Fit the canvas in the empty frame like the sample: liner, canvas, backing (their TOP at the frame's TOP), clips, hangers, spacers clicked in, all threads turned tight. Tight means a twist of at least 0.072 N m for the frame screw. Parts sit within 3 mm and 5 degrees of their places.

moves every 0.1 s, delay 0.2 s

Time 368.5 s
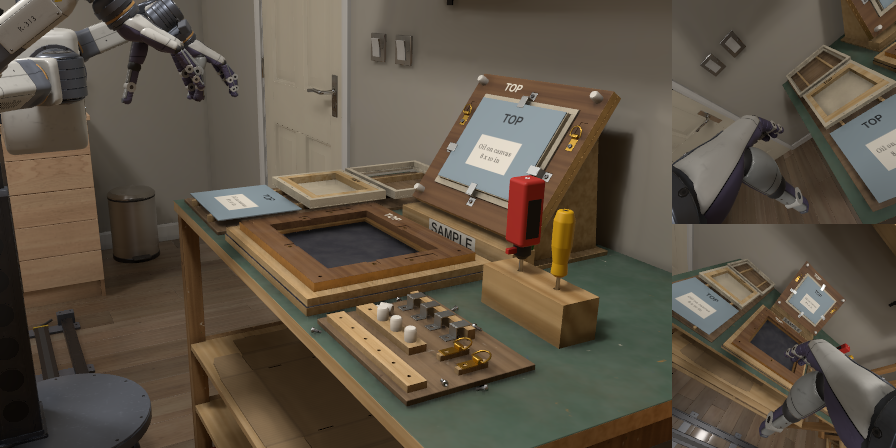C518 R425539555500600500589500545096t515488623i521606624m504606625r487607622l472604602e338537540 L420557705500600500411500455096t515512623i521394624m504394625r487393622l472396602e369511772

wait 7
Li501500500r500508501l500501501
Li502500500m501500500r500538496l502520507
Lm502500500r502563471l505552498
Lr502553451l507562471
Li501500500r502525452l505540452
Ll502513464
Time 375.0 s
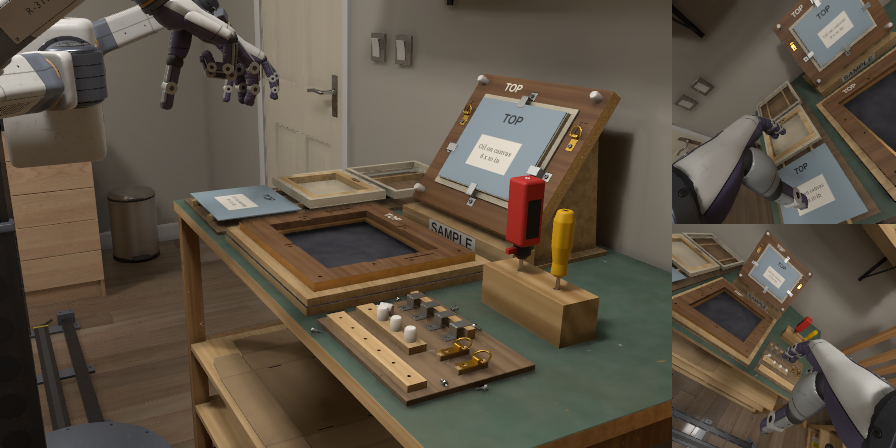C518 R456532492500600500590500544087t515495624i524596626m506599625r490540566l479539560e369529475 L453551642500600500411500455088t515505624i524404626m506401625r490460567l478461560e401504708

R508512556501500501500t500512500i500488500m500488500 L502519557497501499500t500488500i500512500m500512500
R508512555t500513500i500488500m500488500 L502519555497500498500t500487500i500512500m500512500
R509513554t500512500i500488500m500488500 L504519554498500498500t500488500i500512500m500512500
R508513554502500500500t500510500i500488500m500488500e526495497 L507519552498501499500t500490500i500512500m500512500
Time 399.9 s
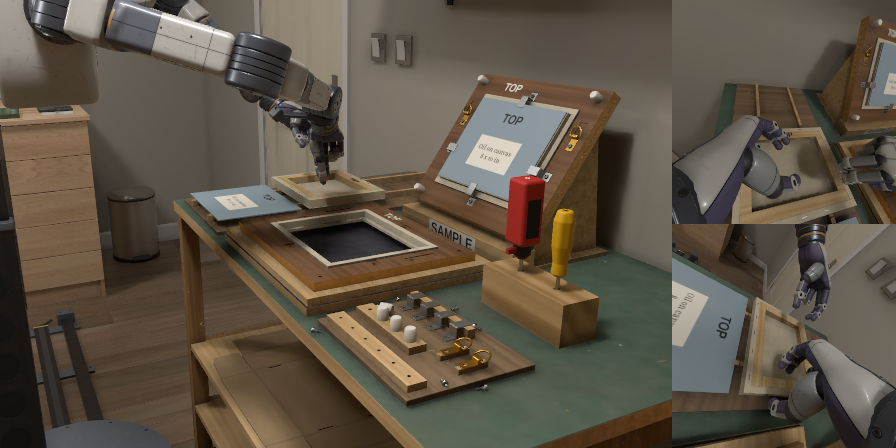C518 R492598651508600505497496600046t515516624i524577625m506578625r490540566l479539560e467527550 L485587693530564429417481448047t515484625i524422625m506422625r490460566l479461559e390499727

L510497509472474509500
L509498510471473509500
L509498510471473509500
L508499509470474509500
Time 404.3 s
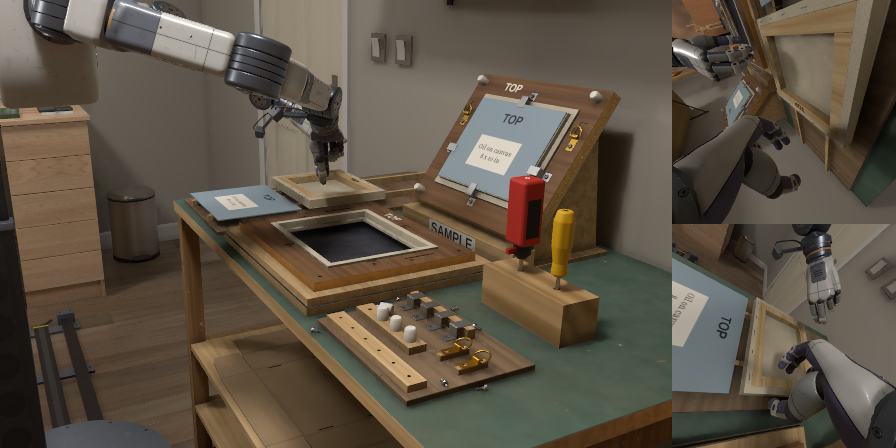C518 R492598651508600505497496600046t515516624i524577625m506578625r490540566l479539560e467527550 L500588714582542539467478592047t515484625i524422625m506422625r490460566l479461559e386515729

L509499503499493505500
L511498504498492507500e505510494
L509500504497491510500e507511492
L506500505495490512500e505513492
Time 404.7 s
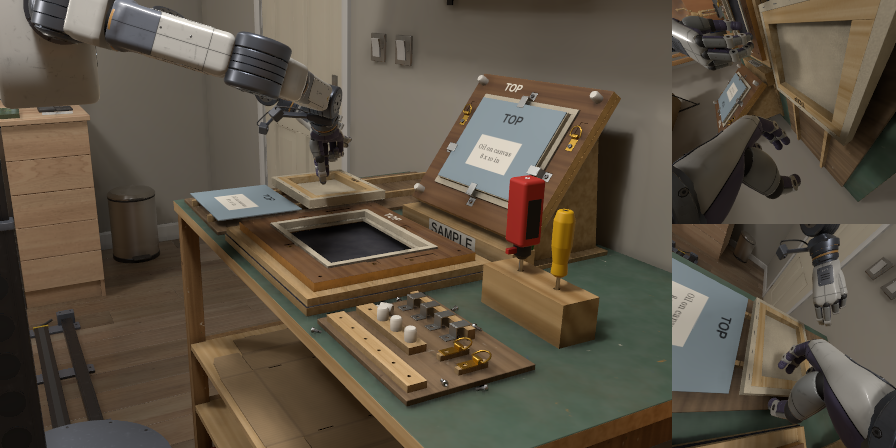C518 R492598651508600505497496600046t515516624i524577625m506578625r490540566l479539560e467527550 L503588715576547545461477589047t515484625i524422625m506422625r490460566l479461559e387518728

L501503504493490514500e503518492
L496505504491491515500e503519492
L491507501488492517500e502519491
L486509498486494518500e502519490
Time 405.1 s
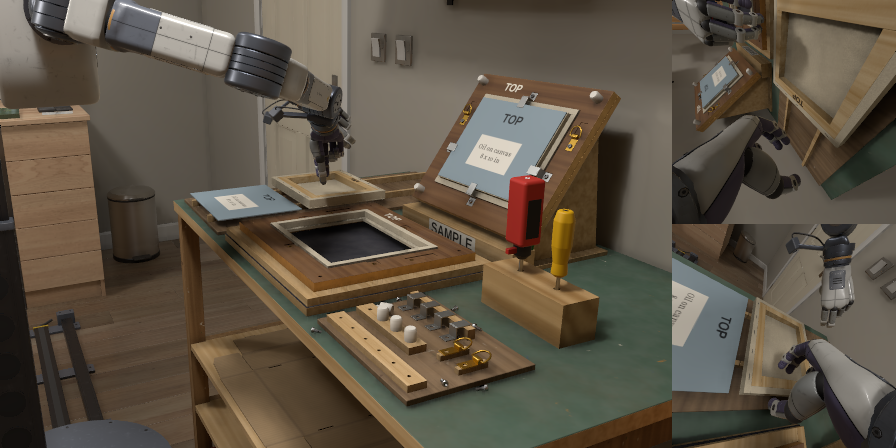C518 R492598651508600505497496600046t515516624i524577625m506578625r490540566l479539560e467527550 L504589717559563550453477585047t515484625i524422625m506422625r490460566l479461559e389524725

L481510496485496518500e501519490
L477510494484497518500e500518491
L476509492483499516500e500517492
L476508491483501514500e499515493
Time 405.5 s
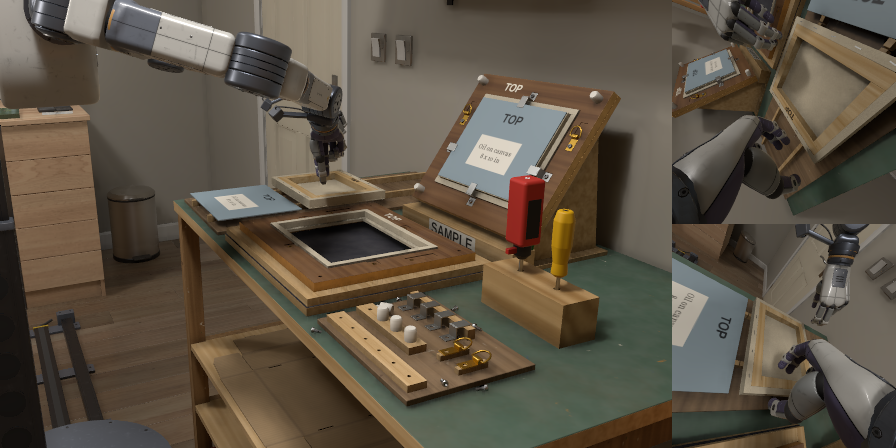C518 R492598651508600505497496600046t515516624i524577625m506578625r490540566l479539560e467527550 L496593716537585538452482586047t515484625i524422625m506422625r490460566l479461559e390532721

L478506491485502512500e499513493
L480504491487502510500e500511494
L483503492489502508500e500509495
L488501495492501506500e500506496
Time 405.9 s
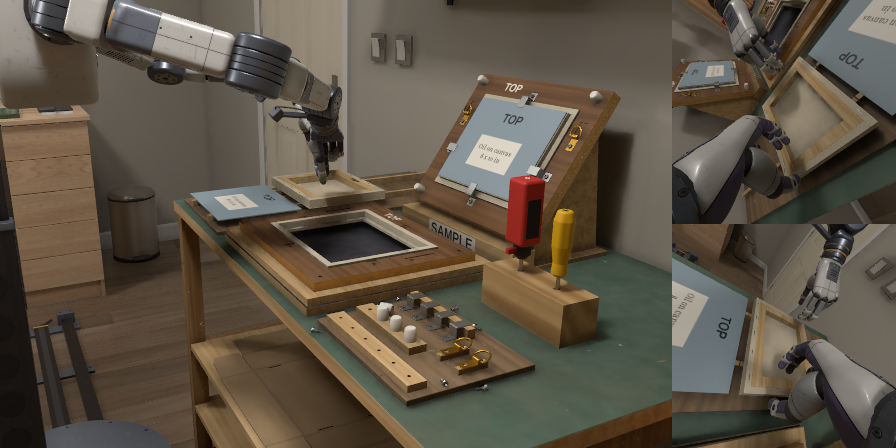C518 R492598651508600505497496600046t515516624i524577625m506578625r490540566l479539560e467527550 L486597711519597516455494589047t515484625i524422625m506422625r490460566l479461559e389539718

L494501497495501503500
hold
hold
L500500500
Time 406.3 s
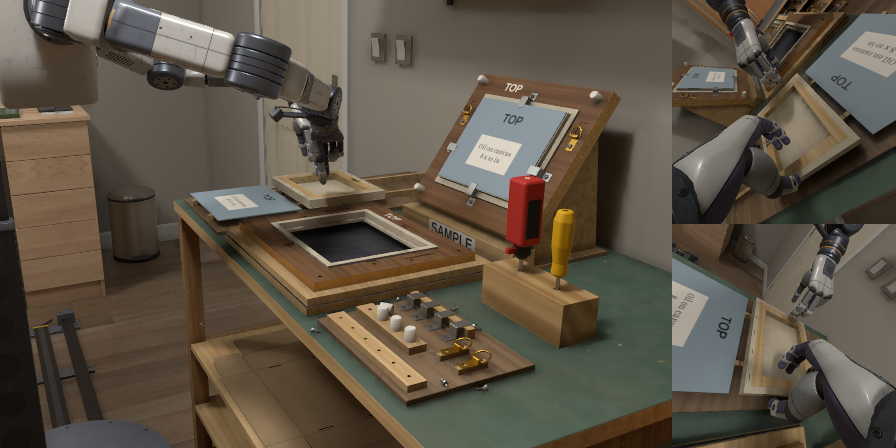C518 R492598651508600505497496600046t515516624i524577625m506578625r490540566l479539560e467527550 L482598709513599506457500590047t515484625i524422625m506422625r490460566l479461559e389542716

hold
R501500501500499500500t500495500i500504500m500504500 L499502500t500504500i500496500m500496500
R505501503499496499500 L498511500500499501500
R509503506499492499500 L497520500
R514504509499488498500 L498526499
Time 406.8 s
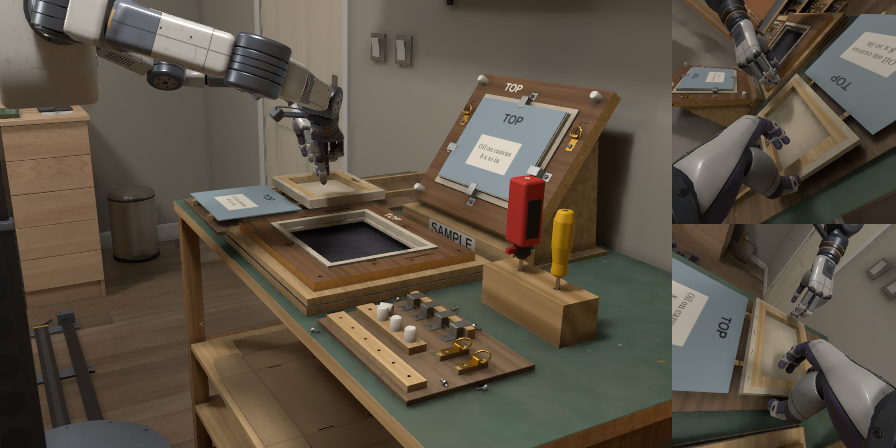C518 R492598651508600505496496600050t515514624i524580625m506580625r490540566l479539560e467527550 L481598709513599506457500590051t515486625i524420625m506420625r490460566l479461559e389542716

R517505511499485497500i500501500 L499526500
R517505512499483497500 L500520500
R517506511499483497500 L500513500
R516507510499485498500 L500507500
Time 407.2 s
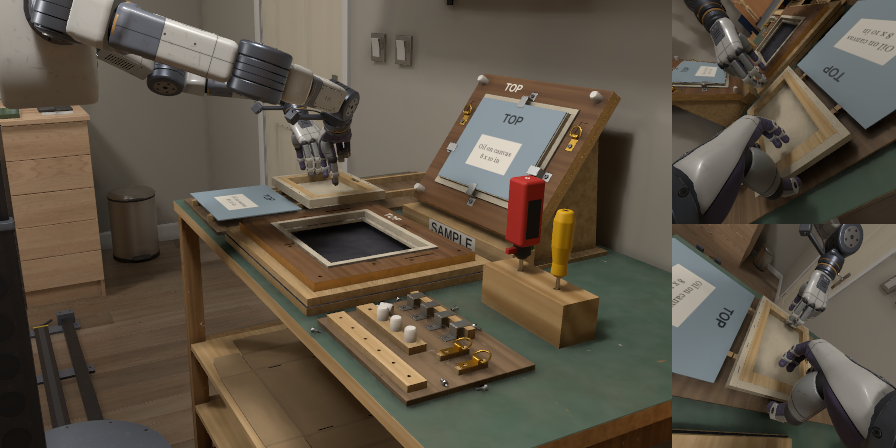C518 R498599655511599505478498597055t515512624i524582625m506582625r490540566l479539560e467530558 L480608708512599506457500590054t515488625i524419625m507419625r490460566l479461559e390545713

R513511509499488498500 L500504500t500494500i500505500m500505500
R507518506500492498500
R503523502500496499500 Lt500494500i500505500m500505500
R502519500 Lt500495500i500505500m500505500
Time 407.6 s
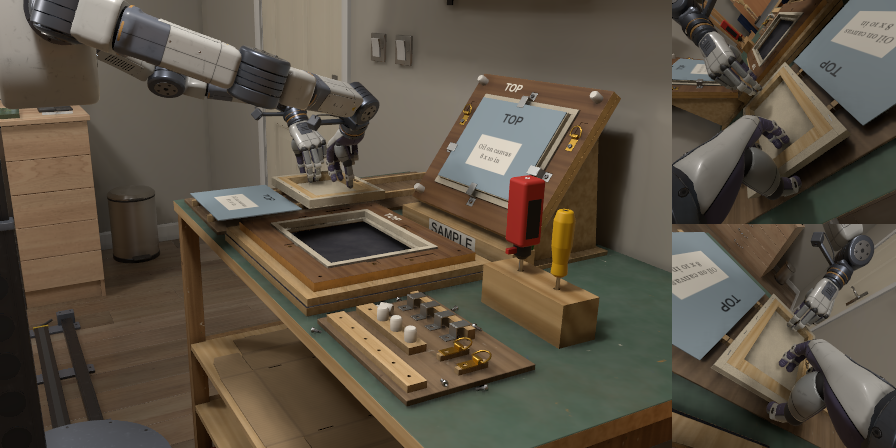C518 R504603659512599506459500591055t515511624i524582625m506582625r490540566l479539560e465534572 L481611708512599506457500590049t515485625i524421625m506421625r490460566l479461559e391546711

R501512500 Lt500496500i500505500m500505500
R500507500 Lt500496500i500505500m500505500
R500505500 Lt500495500i500505500m500505500
Lt500495500i500505500m500505500
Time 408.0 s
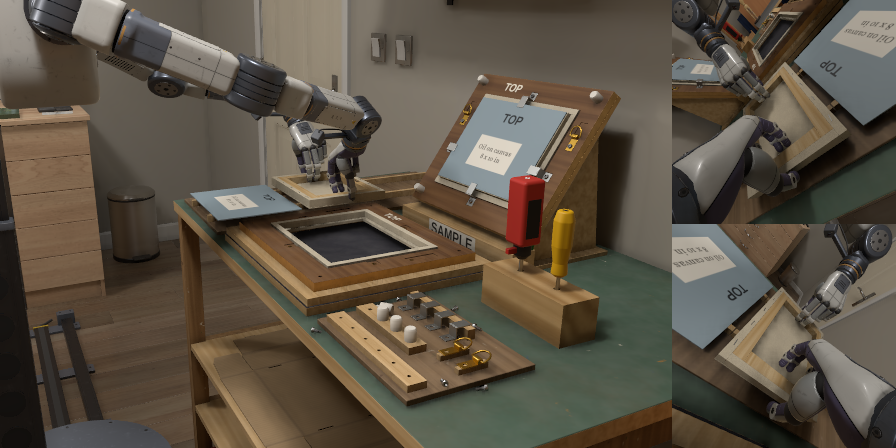C518 R505610659512599506457500590055t515511624i524582625m506582625r490540566l479539560e462538577 L481611708512599506457500590037t515479625i524427625m506427625r490460566l479461559e391546711

Lt500495500i500505500m500505500
Rt500502500i500499500m500499500 Lt500500499i500505500m500502500
Rt500506500i500495500m500495500 Lt500493498i499502499m500502499
Lt501486497i499505499m500505498r500500497l500500498
Rt500505500i500495500m500495500 Lt501480495i499507498m499507497
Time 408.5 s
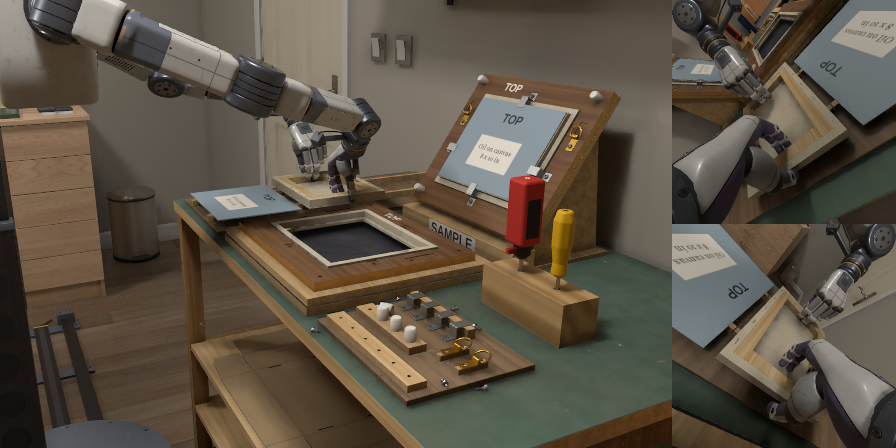C518 R504611659512599506457500590055t515512624i524582625m506582625r490540566l479539560e462538578 L481611708512599506457500590029t515477625i524433626m507432626r490460566l479461559e391546711

Rt500504500i500495500m500495500 L500500500i499508498m499508497r500500497l501500497
Rt500504500i500495500m500495500 Lt501481495i499509497m499509497r500500497
Rt500504500i500495500m500495500 Lm500509497r500500497l501499498
Rt500504500i500495500m500495500 Lr500500497l500500498
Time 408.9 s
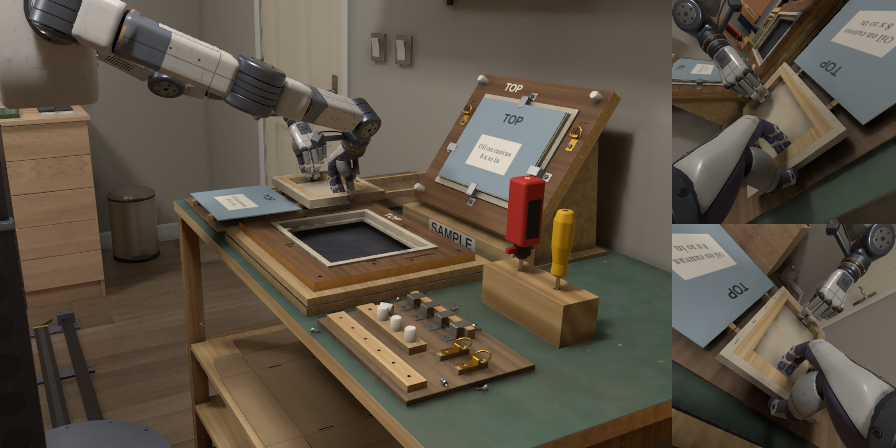C518 R505611659512599506457500590042t515518624i524575625m506575625r490540566l479539560e462538578 L481611709512599506457500590027t515475624i524433626m506432625r490460563l479461557e391546711

Rt500504500i500495500m500495500
Rt500504500i500495500m500495500 Lr500499497l500500498
Rt500499500i500495500m500495500
Ri500498500m501500500
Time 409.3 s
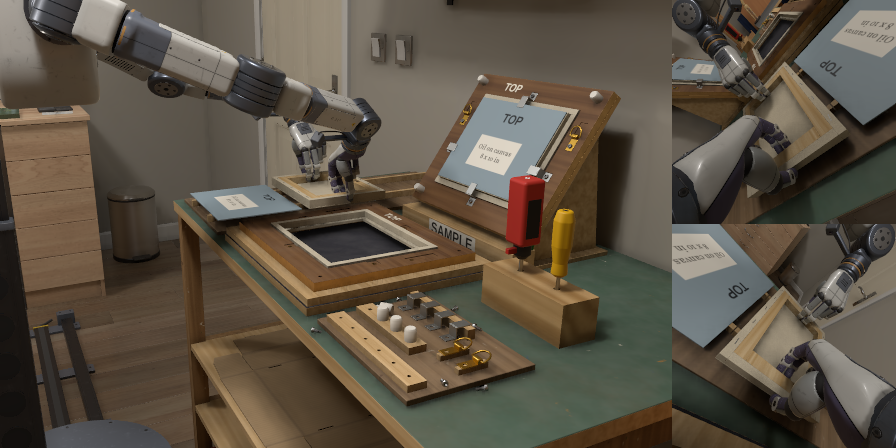C518 R505611659512599506457500590031t515522624i524569625m506569625r490540566l479539560e462538578 L481611709512599506457500590027t515475624i524433625m506433625r490460560l479460554e391546711

Rt501508499i499498499m500498499r500500499l500500499 Lr500499498l500499498
Rt501516497i499496499m500496498r500500497l500500497
Rt502520495i499493498m499492497l501500497
Rt501517496i499492498r500500497 Lr499499499l500499499
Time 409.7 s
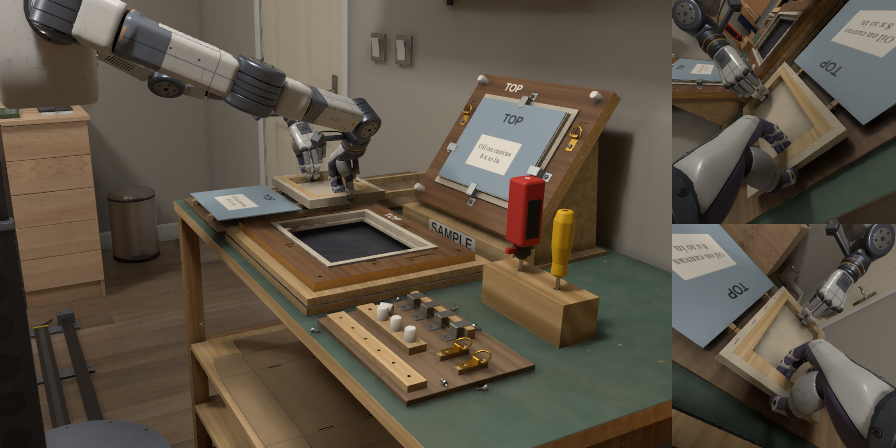C518 R505611659512599506457500590028t515523624i524566625m506567625r490540565l478539559e462538578 L481611709512599506457500590027t515475624i524433625m506433625r490458557l478459552e391546711

Rt501517496i499491498m500491497r500500497l501501498
Rl501500498
Rr500500497l500500498
Rl500500498
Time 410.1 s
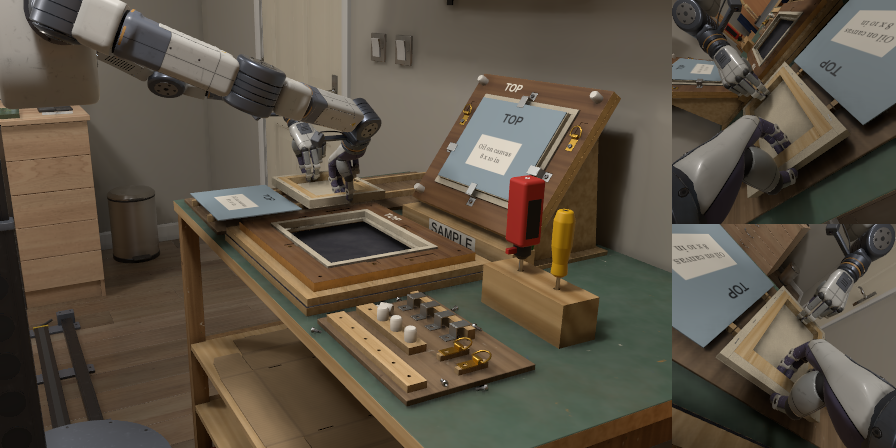C518 R505611659512599506457500590027t515524624i524566625m506566625r490540561l479540556e462538578 L481611709512599506457500590027t515475624i524433625m506433625r490458556l478458551e391546711

Rr500501497l500500498
hold
Rr500501498l500501498
hold
R500495500 L500495500
R499487500t501518495r499501499l500501499e505491493 L500487500
R495479495e509486480 L495479494
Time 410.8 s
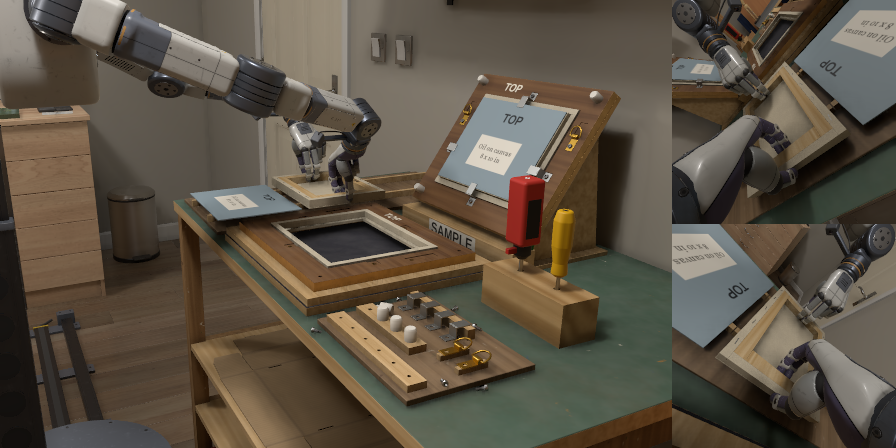C518 R505611659512599506457500590027t515524624i524566625m507566625r491541557l479541552e462538578 L481611709512599506457500590027t515475624i524433625m506433625r490458556l478458551e391546711

R487475486 L487475486
R478475476 L477475476
R470477469500499500500 L470477468500499500500
R466480464 L465480463e465506521
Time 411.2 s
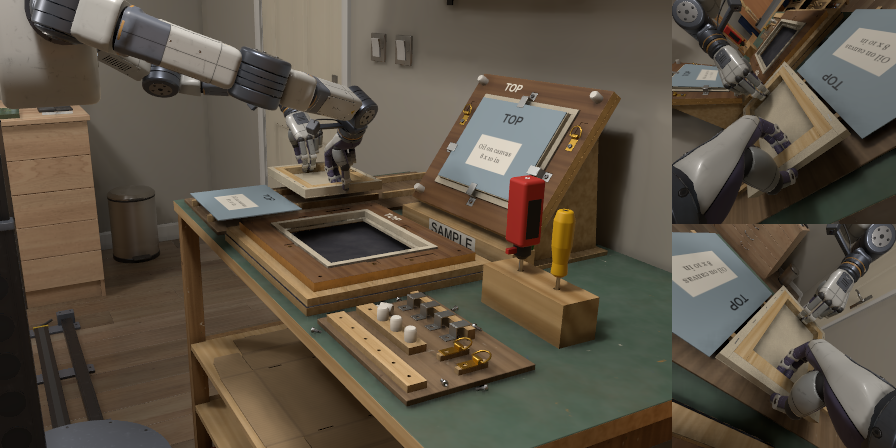C518 R501603656513599506457500590026t515524624i524566625m507566625r490542556l478542551e465534570 L477603705512599506457500590027t515475624i524433625m506433625r490458556l478458551e386546716

R465482463 L464481462e469503518
R468483467 L468483466e475502513
R472486471500499500500 L472485470e481501509
R479489478 L479488477
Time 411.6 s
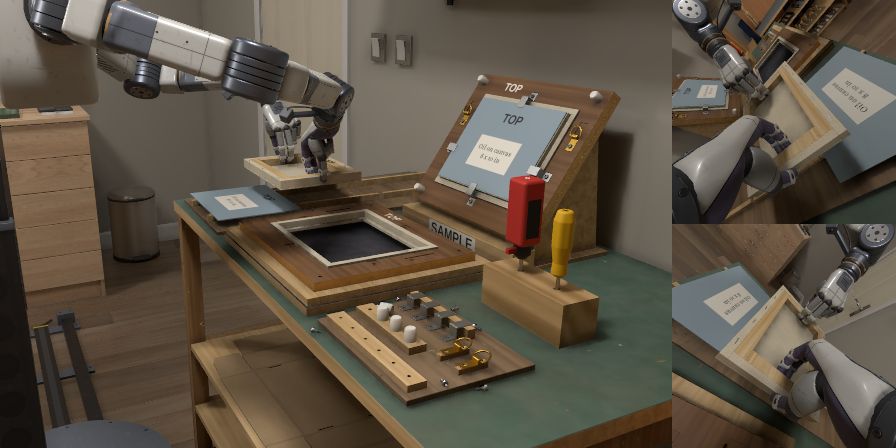C518 R488595641513599506456500590026t515524624i524566626m507566625r490542556l478542551e466528547 L463595690512599507456499590027t515475624i524433625m506433625r490458556l478458551e371549725

R486492485 L486492484
R492495492 L492496491
hold
L500499499500499500500t502481495r500499500
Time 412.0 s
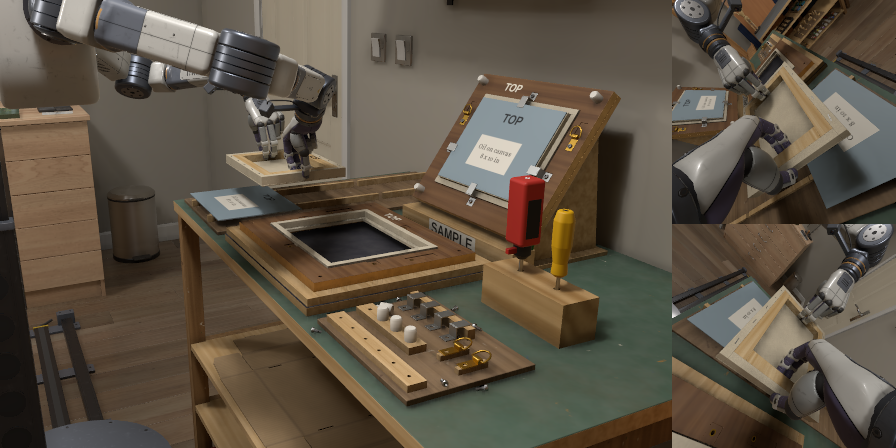C518 R480590632513599506456500590026t515524624i524566626m507566625r490542556l478542551e464525534 L455590681512599507456499590027t515475624i524433625m506433625r490458556l478458551e365549727

hold
hold
hold
B500497500
B500489500
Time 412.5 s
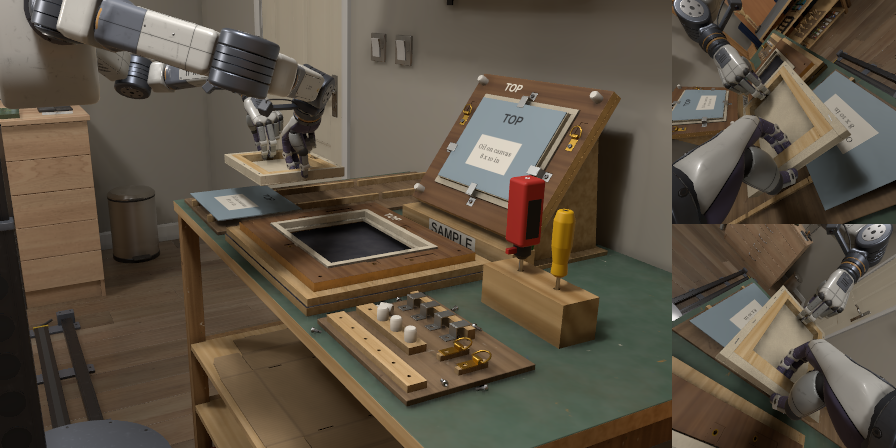C518 R479590632513599506456500590026t515524624i524566625m507566625r490542556l478542551e463524533 L455590681512599507455499589027t515475624i524433625m506433625r490457556l478458551e365549728

B500478500
L501499497 B500467500
B500457500
B500448500
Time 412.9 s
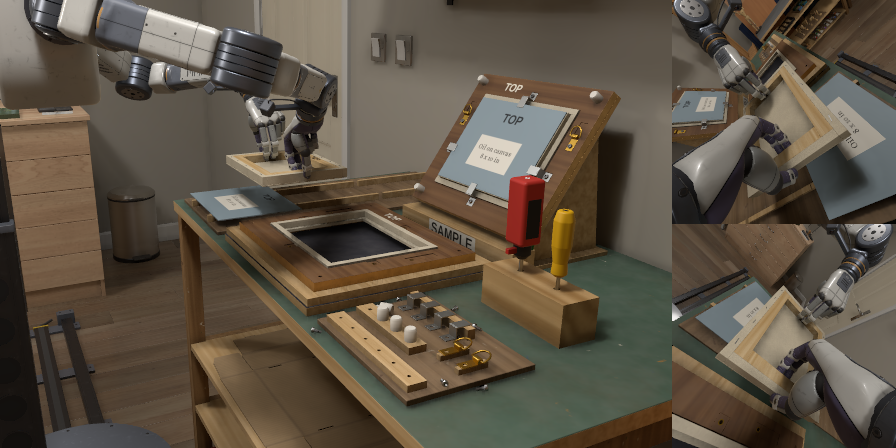C518 R481590628513599506456501590026t515524624i524566625m507566625r490542556l478542551e465524529 L457590676512599506455500589027t515475625i524433625m506433625r490457556l478458551e366549724

B500441500
R500500499 B500436500
B500433499
B500431499
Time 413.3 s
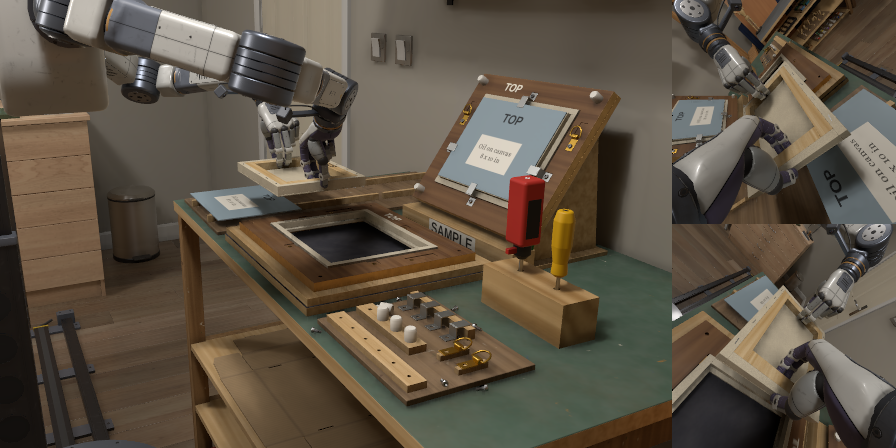C518 R492590607513599506456500590026t515524624i524566625m507566625r490542556l478542551e475524510 L467590655512599507455500589027t515475625i524433625m506433625r490457556l478458551e376549705

B500431500
B500433500
B500438500
B500443500
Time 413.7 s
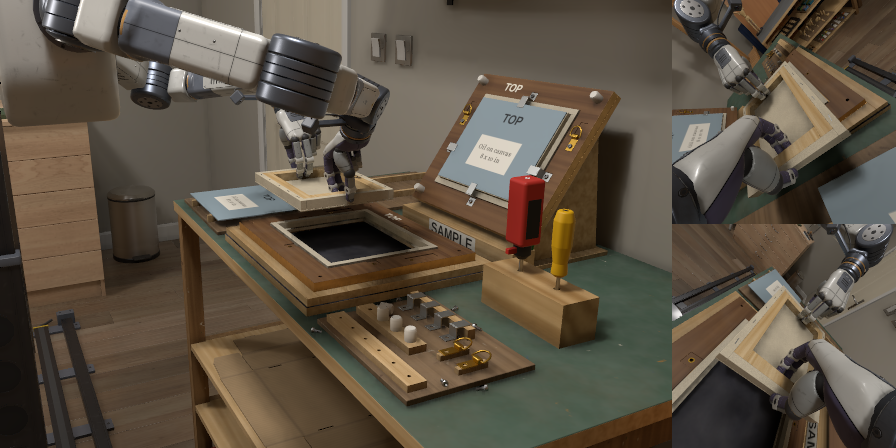C518 R505590580513599506456500590026t515524624i524566625m507566625r490542556l478542551e487524484 L481590629512599507455499589027t515475624i524433625m506433625r490457556l478458551e389549679

B500452500
B500460500
B500469500
B500480500
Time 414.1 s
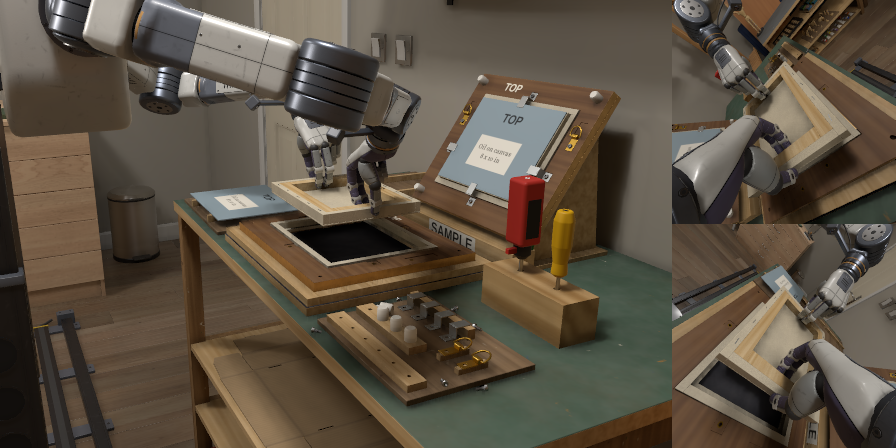C518 R515590559513599507456500590026t515524624i524566625m507566625r490542556l478542551e498524462 L491590608512599507455499589027t515475624i524433625m506433625r490457556l478458551e400549658

hold
hold
hold
hold
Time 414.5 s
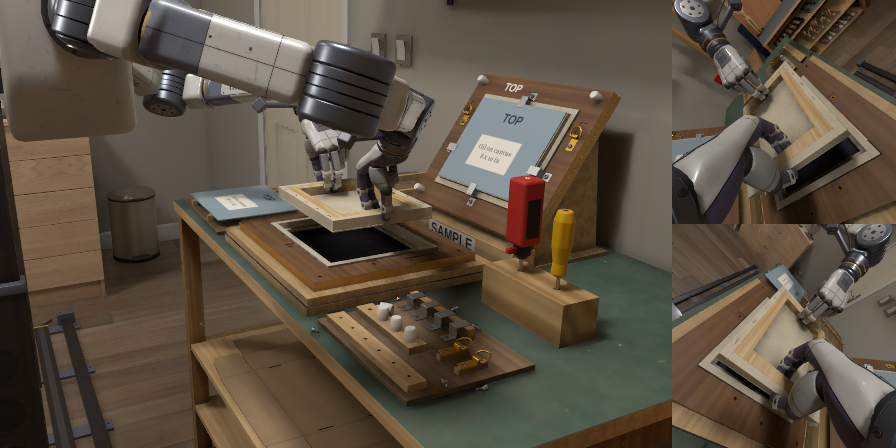C518 R519590553513599507456500590026t515524624i524566625m507566625r490542556l478542551e502524454 L494590601512599507455499589027t515475624i524433625m506433625r490457556l478458551e404549649

hold
hold
R500507500 L500506500 B500500500
R500514502 L499514502
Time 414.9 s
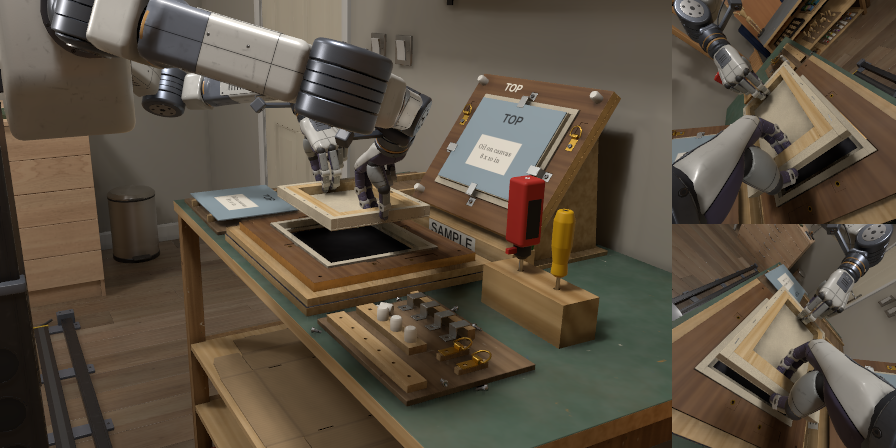C518 R518590554513599506456500590026t515524624i524566625m507566625r490542556l478542551e502524454 L494590603512599507455499589027t515475624i524433625m506433625r490457556l478458551e404549650

R500519504 L499519504
R501519503 L500519503
R500516501 L500516501
R500511500 L500511500t503481495
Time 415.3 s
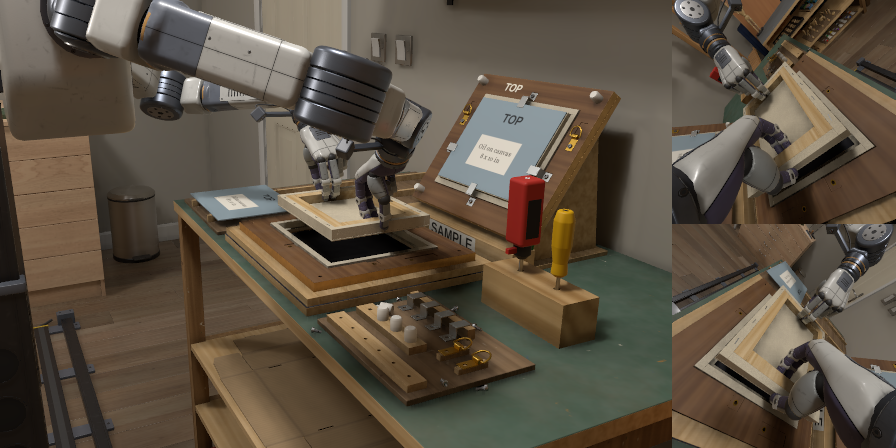C518 R518596555513599506456500590026t515524624i524566625m507566625r490542556l478542551e502527456 L493596604512599507455500589027t515475624i524433625m506433625r490457556l478458551e403551649

R500505500
L499501501
hold
R500500500
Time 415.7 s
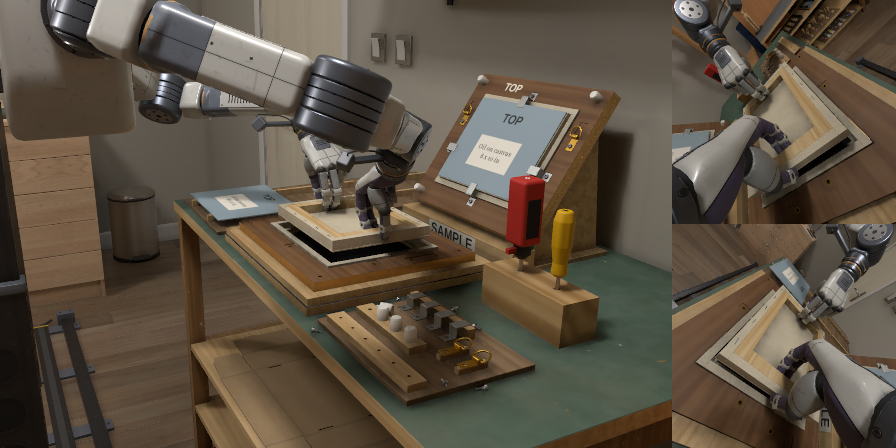C518 R518600555513599506456500590026t515524624i524566625m507566625r490542556l478542551e502529457 L494600604512599507455499589027t516475625i524433625m506433625r490457556l478458551e402552648

hold
hold
R499506501502500499500 L500504501502500499500
R498512502503500498500 L500508503503500498500
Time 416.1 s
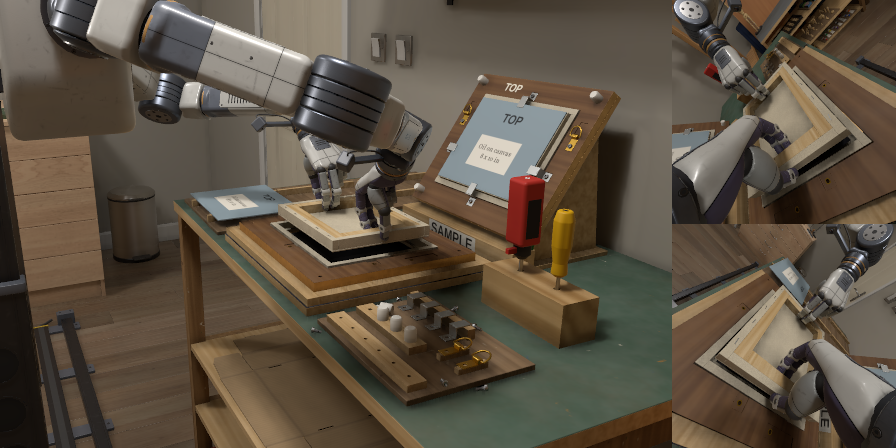C518 R518600555513599506456500590026t515524624i524566625m507566625r490542556l478542551e502529457 L494600604512599507455499589027t516475625i524433625m506433625r490457556l478458551e402552648

R498512501502500498500 L500509502503500498500
R500507501 L500506501
R500503499 L500502499
R499501498 L499500498
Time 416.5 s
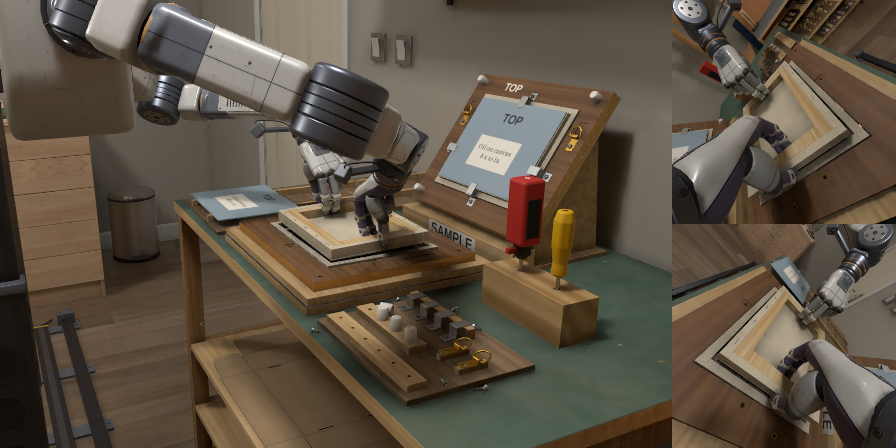C518 R518604556515598509456498590026t515524624i524566626m507566625r490542556l478542551e501532457 L494603605514598510455497589027t516475625i524433625m506433625r490457556l478458551e402553647

R498500497 L499499497
L499500498
R500500499 L499502499499500500500
R500501500498500501500 L500504500498500501500
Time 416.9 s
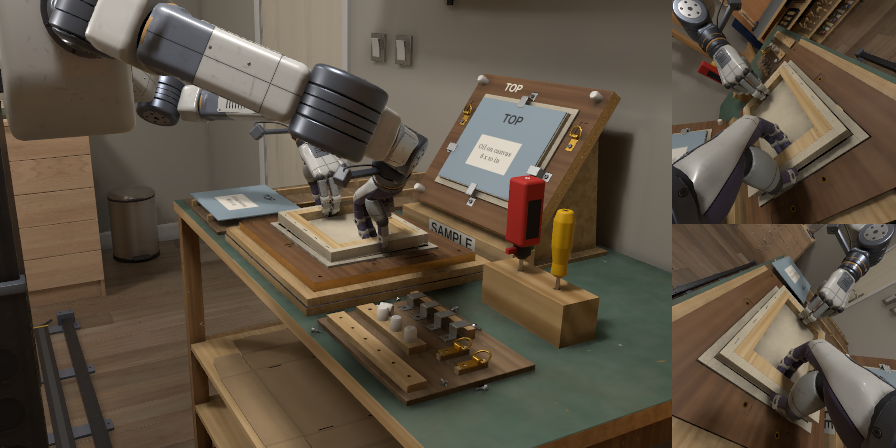C518 R518605555515598509456498590026t515524624i524566626m507566625r490542556l478542551e500532457 L493604604514598510455497589027t516475625i524433625m507433625r490457556l478458551e401554647

R500502500497500501500 L500505501497500502500
R501503501497500501500 L501505501497500502500
R501504501 L500505501
R500503501 L500504502
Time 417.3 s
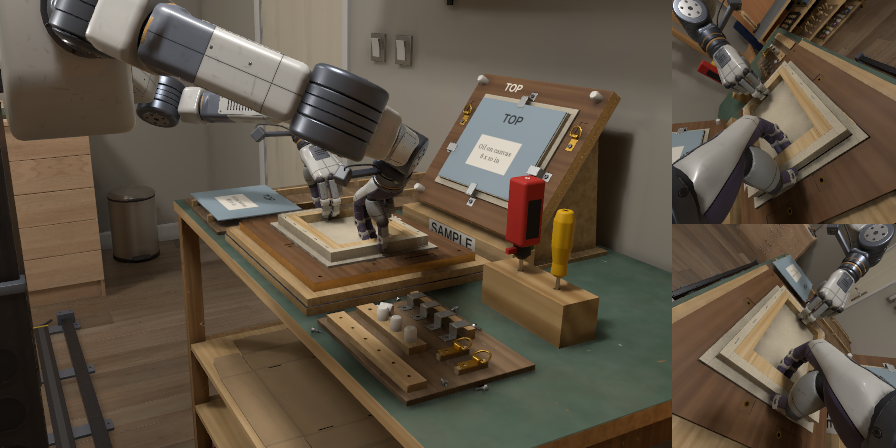C518 R518606555514599507456500590026t515524624i524566626m507566625r490542556l478542551e501532457 L493606604513599507455499590027t516475625i524433625m507433625r490457556l478458551e402554647

R500502501
R500500501 L500500502
R500500501
hold
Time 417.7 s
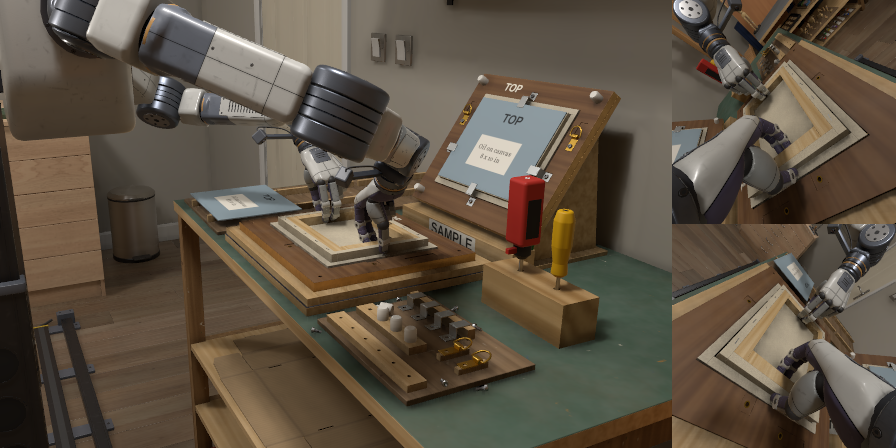C518 R518607555513599506456501590026t515524624i524566626m507566625r490542556l478542551e501533459 L493607604512599506455500590027t516475625i524433625m507433625r490457556l478458551e402555646

hold
L500500500
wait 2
Rt500509498i500496499m500496499 Lt501491498i499504499m500505498
Rt500501500i500499500m500499500 Lt501500500i500501500m500501500
Rt500498500i500502500m500502500 Lt500502500i500498500m500498500
Rt500496500i500504500m500504500 Lt500504500i500496500m500496500
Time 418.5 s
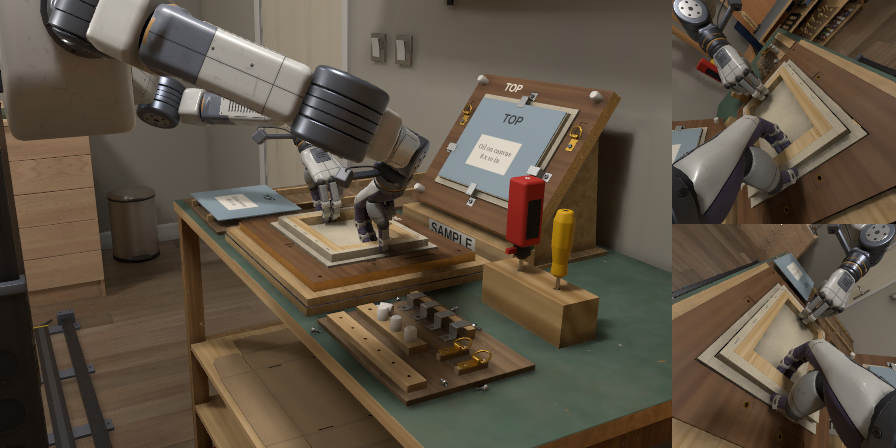C518 R518607556513599506456501590027t515523624i524566626m507566625r490542556l478542551e501533459 L494607605512599507455499589028t516475625i524432625m507432625r490457556l478458551e402555646

Rt500491500i500511500m500511500r500499502l500499501 Lt500509500i500491500m500491500r500501502l500501501
Rt500493500m500510500l501497503 Lr500502505l501503503
Rt500497500m500506500r500499506l501498505 Lt499505500r500501504l500501504
Rt500501500i500501500r500499504 Lt499501500r500503504l501501503
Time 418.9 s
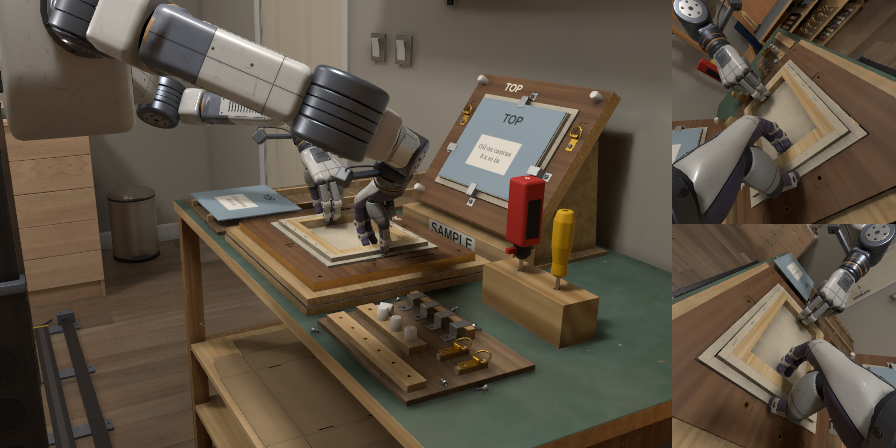C518 R518607556514599506456501590042t515517625i524574626m507574626r490541557l478541552e501533459 L494607605512599507455500589041t516482625i524425625m507425626r490458557l478459551e402555646

Rl500500502 Lr500502504l501500505
Rr500500502l500500502
R500496500r500500502 L500496500i499500500l500500504
R500489500r500500502e502492498 L500489500r500500502
